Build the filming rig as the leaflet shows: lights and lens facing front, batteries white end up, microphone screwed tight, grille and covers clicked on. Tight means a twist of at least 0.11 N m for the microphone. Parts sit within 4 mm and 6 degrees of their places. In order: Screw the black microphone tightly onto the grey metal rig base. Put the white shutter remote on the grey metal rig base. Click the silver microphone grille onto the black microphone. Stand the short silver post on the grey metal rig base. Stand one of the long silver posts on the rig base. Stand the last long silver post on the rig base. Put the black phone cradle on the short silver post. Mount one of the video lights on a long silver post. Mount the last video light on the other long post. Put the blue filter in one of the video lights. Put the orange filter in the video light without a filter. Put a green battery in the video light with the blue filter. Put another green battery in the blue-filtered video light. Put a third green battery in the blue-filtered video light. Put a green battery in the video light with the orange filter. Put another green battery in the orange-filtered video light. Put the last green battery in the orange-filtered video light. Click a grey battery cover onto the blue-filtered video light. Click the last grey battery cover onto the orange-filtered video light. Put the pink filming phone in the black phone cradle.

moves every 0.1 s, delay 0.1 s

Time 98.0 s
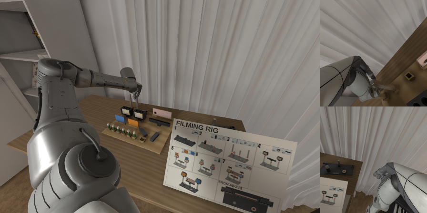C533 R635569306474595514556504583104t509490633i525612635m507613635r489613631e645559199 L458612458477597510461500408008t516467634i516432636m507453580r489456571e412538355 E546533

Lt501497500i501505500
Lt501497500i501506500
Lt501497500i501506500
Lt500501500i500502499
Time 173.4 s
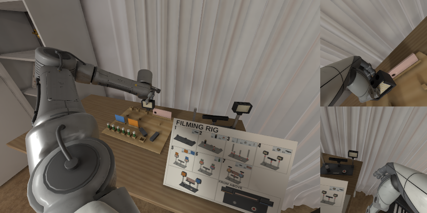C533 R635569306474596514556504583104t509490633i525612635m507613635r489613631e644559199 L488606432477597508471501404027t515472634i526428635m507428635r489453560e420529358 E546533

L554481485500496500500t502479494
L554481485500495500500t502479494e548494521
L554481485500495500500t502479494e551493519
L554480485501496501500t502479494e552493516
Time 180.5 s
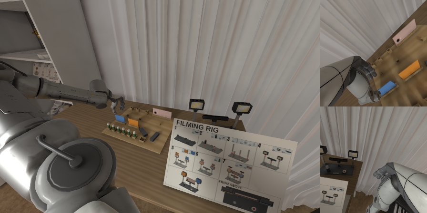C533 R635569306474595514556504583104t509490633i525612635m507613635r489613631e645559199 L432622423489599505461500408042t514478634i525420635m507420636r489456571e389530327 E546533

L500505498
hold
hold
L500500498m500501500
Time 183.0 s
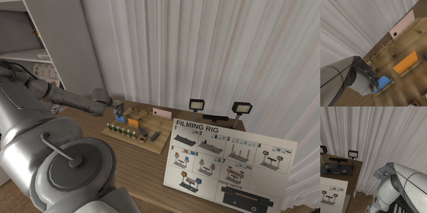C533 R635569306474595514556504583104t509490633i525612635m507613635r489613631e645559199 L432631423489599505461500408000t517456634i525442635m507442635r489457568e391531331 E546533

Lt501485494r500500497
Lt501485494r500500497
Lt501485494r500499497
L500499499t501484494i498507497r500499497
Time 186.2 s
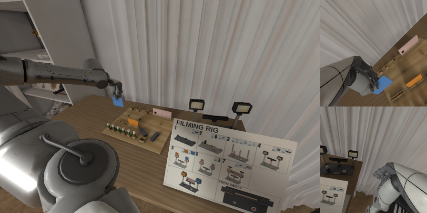C533 R635569306474595514556504583104t509490633i525612635m507613635r489613631e645559200 L439589422489599505461500408000t517457634i526442635m507443635r489453560e388522320 E546533

L551475494t499485494
L556485493500498500500t499485494
L557491492500498499500t499485494
L557494491500498499500t499485494
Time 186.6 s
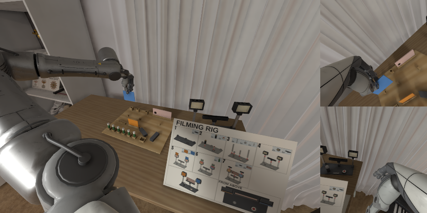C533 R635569306474596514556504583104t509490633i525612635m507613635r489613631e645559199 L461582419490599504464500407000t517457634i526442635m507443635r489453560e393523329 E546533

L557494491500498499500t499485494
L558495492500498499500t499485494
L558495492499498499500t499485494
L558495491499498499500t499485494
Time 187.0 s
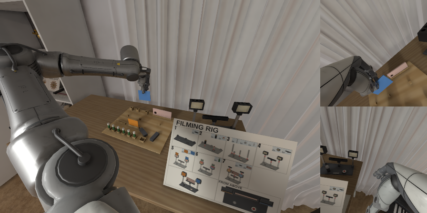C533 R635569306474596514556504583104t509490633i525612635m507613635r489613631e645559199 L485580416491600503467500406000t517457634i526442635m507443635r489453560e403525343 E546533

L557494491500498498500t499485495
L558494491t499485495
L557494492500498499500t499485494
L557494492500498499500t499485494e550507533
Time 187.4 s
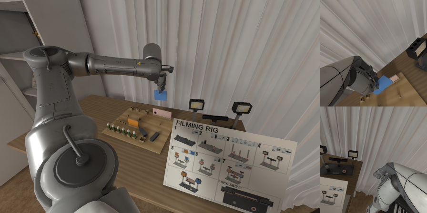C533 R635569306474596514556504583104t509490633i525612635m507613635r489613631e644559199 L509578413493600502470500405000t517457634i526442635m507443635r489453560e419529357 E546533

L558494491500498499500t499485494e553505530
L558493491500498499500t499485494e555505527
L557495491500497499500t498485494e557507524
L557495491500497498500t498485494e558507520
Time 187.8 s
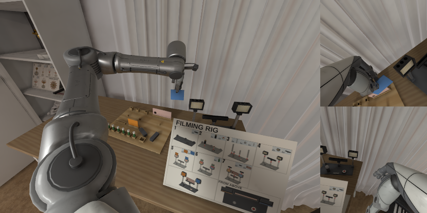C533 R635569306474596514556504583104t509490633i525612635m507613635r489613631e644559199 L532576410494600501473499404000t517457634i526442635m507443635r489453560e439530368 E546533

L558494491500498498500t498485494e559506516
L557494491500498499500t498485494e560504512
L557494491501498499500t498485495e561504508
L557495491501498499500t498485495e561504504
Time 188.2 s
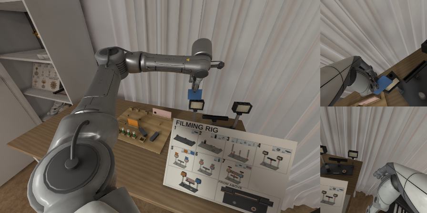C533 R635569306474596514556504583104t509490633i525612635m507613635r489613631e644559199 L553574408495600500476499403000t517457634i526442635m507443635r489453560e457531372 E546533

L557495491500498498500t498485494e561504500
L557495492500498498500t498485494
L557494492501498498500t498485494
L557495491501498499500t498485494
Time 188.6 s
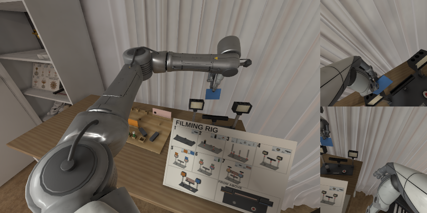C533 R634569306474596514556504583104t509490633i525612635m507613635r489613631e644559199 L580572404497600499480499402000t517457634i526442635m507443635r489453560e487531371 E546533

L557494491501498499500t498485494
L557495491t498485494
L556495492501499498500t498485494e564504472
L554498492501498498500t498485494e564506466
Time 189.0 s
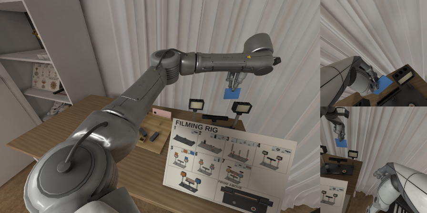C533 R634569306474596514556504583104t509490633i525612635m507613635r489613631e644559199 L601570402497600499482498402000t517457634i526442635m507443635r489453560e506532365 E546533

L550501492t498485495e563509461
L537511493t498485495
L522517496t498485494
L507517499t498485494
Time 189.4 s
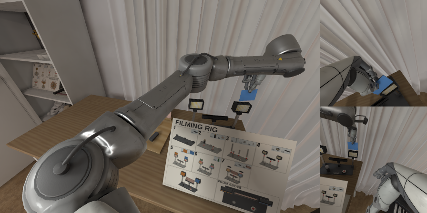C533 R634569306474595514556504583104t509490633i525612635m507613635r489613631e643559200 L621573399498600499484499401000t517457634i526442635m507443635r489453560e529535350 E546533

L500511499t497485494
L498505498t497485494
Lt497485494
Lt497485494
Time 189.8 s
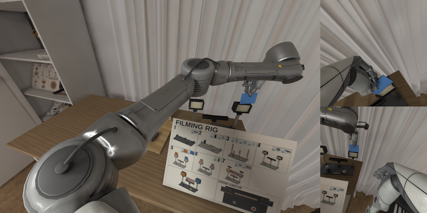C533 R634569306474596514556504583104t509490633i525612635m507613635r489613631e644559200 L622576399499600500483499401000t517457634i526442635m507443635r489453560e530537350 E546533

Lt497485494
L498500498t497485494
L498501497502500500500t497485495
L498503496504501500500t497485495
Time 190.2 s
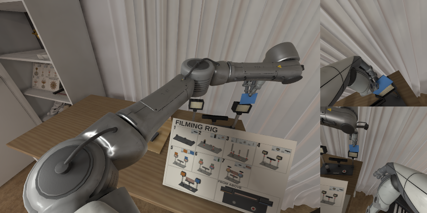C533 R634569306474595514556504583104t509490633i525612635m507613635r489613631e644559200 L621577399499600501483500401000t517457634i526442635m507443635r489453560e530537351 E546533

L498505496t497485494
L498505497t497485494
L499502500t497485494
L499500501t497485494
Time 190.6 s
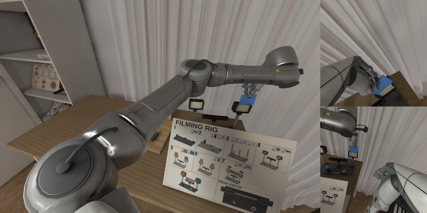C533 R634569306474595514556504583104t509490633i525612635m507613635r489613631e644559200 L621579400499600503483503402000t517457634i526442635m507443635r489453560e529538352 E546533

L496499500t497485494
L494499499501500500500t497486494
L492499498t497486494
L495501498500500501500t497485495
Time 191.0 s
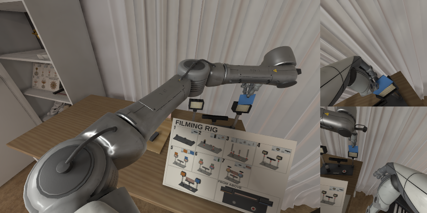C533 R634569306474595514556504583104t509490633i525612635m507613635r489613631e644559200 L620579400499600504482504402000t517457634i526442635m507443635r489453560e527538353 E546533

L499502497500500503500t497485495
L502503497500500504500t497485495
L502503496501500503500t496485494
L502503497501500503500t496485494
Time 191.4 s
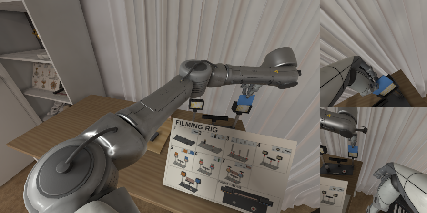C533 R634569306474595514556504583104t509490633i525612635m507613635r489613631e643559200 L620580400494600504482503402000t517457634i526442635m507443635r489453560e529538351 E546533

L502504497501500505500t496485494
L502503496501500506500t496485495
Lt496485495
Lt496485495
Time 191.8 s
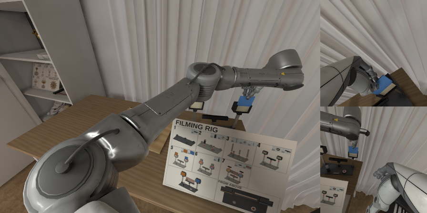C533 R634569306474595514556504583104t509490633i525612635m507613635r489613631e643559200 L621581400488599505482503402000t517457634i526442635m507443635r489453560e534539347 E546533

Lt496485494
Lt496485494
Lt496485494
Lt496485494
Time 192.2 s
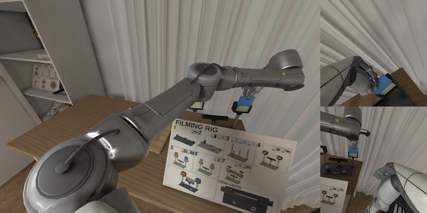C533 R634569306474596514556504583104t509490633i525612635m507613635r489613631e644559200 L621581400488599505482503402000t517457634i526442635m507443635r489453560e534539347 E546533

L499502497t496485494
L500507496t496485494
L500513496500501500500t496485495
L499518497t496485495
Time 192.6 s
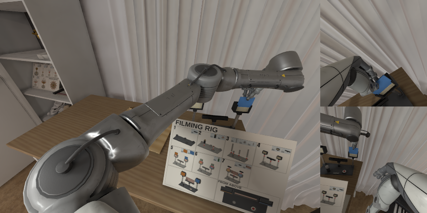C533 R634569306474595514556504583104t509490633i525612635m507613635r489613631e644559200 L621584400488599505482503402000t517457634i526442635m507443635r489453560e535541347 E546533

L498518497t496485494
L498515497t496485494
L498509497t496485494
L498504497t495485494
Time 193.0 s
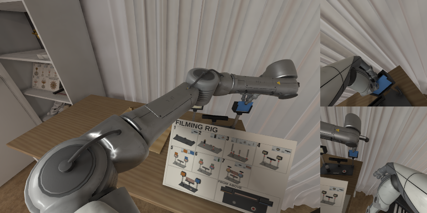C533 R634569306474595514556504583104t509490633i525612635m507613635r489613631e644559200 L621590400488599505481503402000t517457634i526442635m507443635r489453560e534544348 E546533

Lt495486494
Lt495486494
Lt495485495
Lt495485495
Lt495485495
L498500497t495485494e508501493
L497500497t495485494e506502495
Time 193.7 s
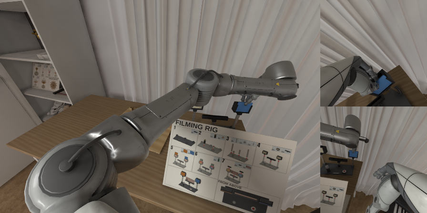C533 R634569306474595514556504583104t509490633i525612635m507613635r489613631e644559200 L621591400488599505481503402000t517457634i526442635m506443635r489453560e534545348 E546533

Lt495485495
Lt495485495
Lt495485495
Lt496488495i498506498m500506497
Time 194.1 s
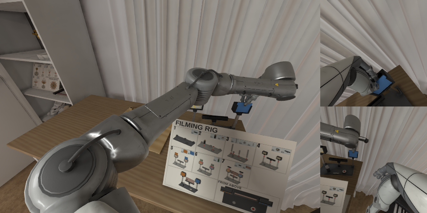C533 R634569306474596514556504583104t509490633i525612635m507613635r489613631e644559199 L621591400488599505481503402000t517457634i526442635m507443635r489453560e533544349 E546533

L499499497t498496498i499502499m500502499
L499498497t500501500i501500500m499500500
L498496497i501499500m500499500
L498495497i500499500m500499500
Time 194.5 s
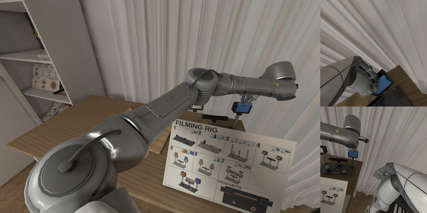C533 R634569306474595514556504583104t509490633i525612635m507613635r489613631e644559199 L621591399488599505481503402001t517459634i526442635m506442635r489453560e533544349 E546533

L497489498t500500499i500499500m500499500
L496483498t500502500i500497500m500497500
L483479499t499507500i500494500m500493500r500501503
L468481500500501500500i499494500r500501505
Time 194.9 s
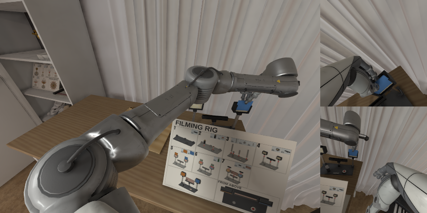C533 R634569306474595514556504583104t509490633i525612635m507613635r489613631e643559200 L620586399488599505481503402005t517460634i526439635m507439635r489453560e530540351 E546533

L452489503t499504500r500501506e455491532
L445498503499501500500m500498500r500501506e448494532
L442503502499502501500r500502505
L443504502r500502504
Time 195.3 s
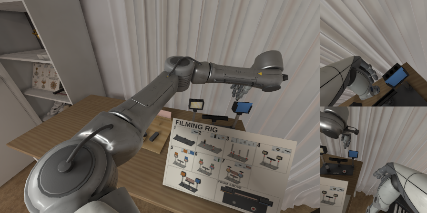C533 R634569306474595514556504583104t509490633i525612635m507613635r489613631e644559199 L601582401489599506480504402015t516466634i525434635m507434635r489455568e507536365 E546533

L443505502498502501500
L442505503498502501500
L442505503498502501500e446501512
L442505503499502501500e447500508
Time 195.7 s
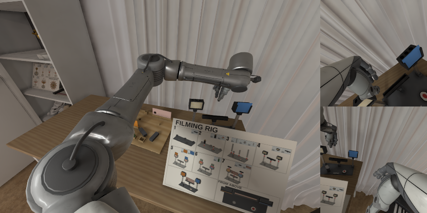C533 R634569306474595514556504583104t509490633i525612635m507613635r489613631e644559199 L578584403489599506476503403016t516466634i525434635m507433635r489457571e483536372 E546533

L442505502499502501500e447499504
L442505502499502501500
L442505503498502501500
L443504503498502501500
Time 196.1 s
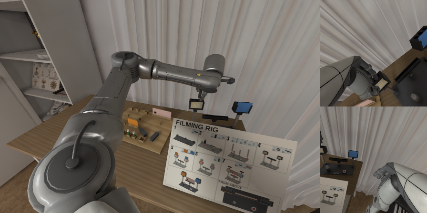C533 R634568306474595514556504583104t509490633i525612635m507613635r489613631e644559199 L554586404489599506473503404016t516466634i525434635m507433635r489457571e459534373 E546533

L442505503499502501500
L442504502499502500500
L442504502499503500500
L443504503499503501500
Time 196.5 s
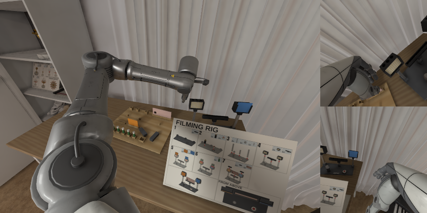C533 R635568306474595514556504583104t509490633i525612635m507613635r489613631e644559199 L531588406489599505470502405016t516466634i525434635m507433635r489457571e435533367 E546533

L444504503499502501500
L444504503499502500500
L443504502500502500500
L443504502500502500500
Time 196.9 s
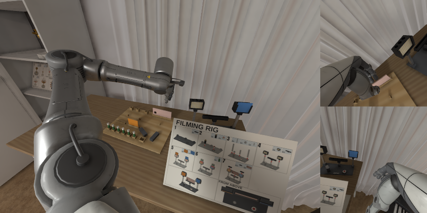C533 R635569306474595514556504583104t509490633i525612635m507613635r489613631e644559199 L507590408489599505466501406016t516466634i525434635m507433635r489457571e414530355 E546533

L443504502499502500500
L444504502499502500500
L443505503500502500500
L444507503500502501500e477493470
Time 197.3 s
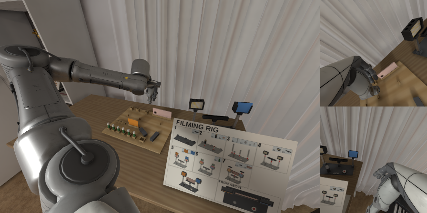C533 R635568306474595514556504583104t509490633i525612635m507613635r489613631e645559199 L484592410489599505463500407016t516466634i525434635m507433635r489457571e399524338 E546533

L447515502
L452524502500501500500
L461537501
L472545501500501500500
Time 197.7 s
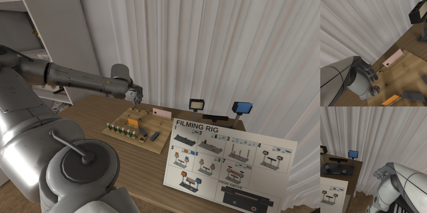C533 R635569306474595514556504583104t509490633i525612635m507613635r489613631e645559200 L463600412489599505461500408016t516466634i525434635m507433635r489457571e393522328 E546533

L484548500
L493545498
L498535498
L499523498
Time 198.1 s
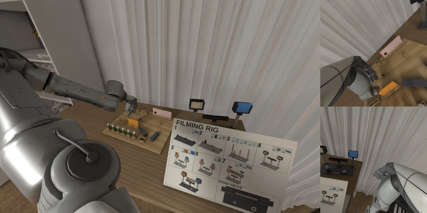C533 R635569306474595514556504583104t509490633i525612635m507613635r489613631e645559199 L457620412489599505460500408016t516466634i525434635m507433635r489457571e395524333 E546533

L500511498
hold
hold
hold
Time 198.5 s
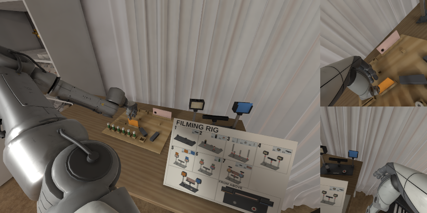C533 R635569306474595514556504583104t509490633i525612635m507613635r489613631e645559199 L457624412489599505461500408016t516466634i525434635m507433635r489457571e396525335 E546533

hold
hold
L501499499
hold
L501499499
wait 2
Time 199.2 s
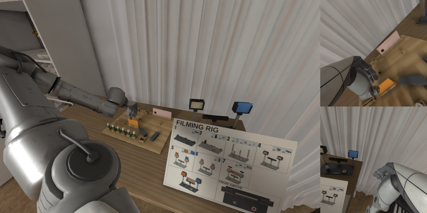C533 R635569306474595514556504583104t509490633i525612635m507613635r489613631e645559199 L457624412489599505461500408016t516466634i525434635m507433635r489457571e396525335 E546533

L500506498
L499513498
L499515498
L500513498
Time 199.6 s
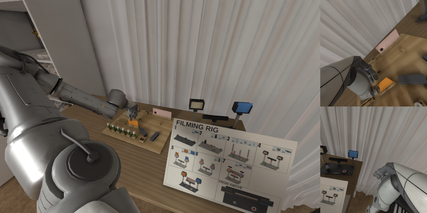C533 R635569306474595514556504583104t509490633i525612635m507613635r489613631e645559199 L457628412489599505460500408016t516466634i525434635m507433635r489457571e397526337 E546533

L500507498
hold
hold
hold
Lt501497500i500502500m500503500
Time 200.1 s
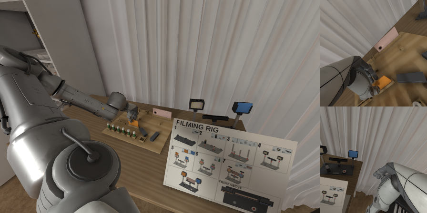C533 R635569306474595514556504583104t509490633i525612635m507613635r489613631e645559199 L457630412489599505461500408016t516466634i525434635m507433635r489457571e398527338 E546533

Lt501495500i500503500m500504500
Li500503500m500504500
Lt501496500i500504500m500505500
Lt501496500m500505500
